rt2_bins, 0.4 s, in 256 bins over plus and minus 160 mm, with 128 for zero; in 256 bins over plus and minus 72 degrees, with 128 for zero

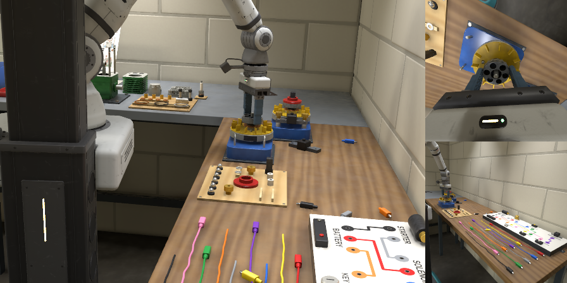R 337 -438 96, 0 0 -100, 94 34 0, 58. Base. Camera -1195 -299 473, 96 -2 -28, -1 -100 4

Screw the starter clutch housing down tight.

0 128 128 129 128 128 91 145 128 128 128
